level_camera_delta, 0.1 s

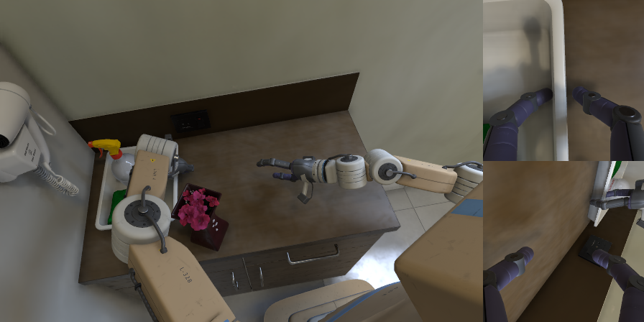R 19 764 450, -81 48 34, -52 -85 -4, 68, tips 0 -43 146, 0 42 147. L -267 815 487, -9 92 38, 99 6 10, 22, tips 0 18 146, 0 -20 147. Camera 843, -7 84 53, 100 8 0

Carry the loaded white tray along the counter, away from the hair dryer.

R500500500500500500501t500500500i500500500 L533500515500495500497t500500500i500504499
